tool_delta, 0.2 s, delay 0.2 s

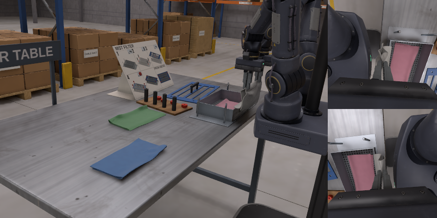R 468 329 1442, 1 100 0, 84 -1 -55, 4. L 376 330 1298, 0 100 0, -84 0 54, 4. Base. Camera 491, 2 33 94, 100 -5 0

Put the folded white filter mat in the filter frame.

R500501517500500500496 L500500518500500500499 B500500500
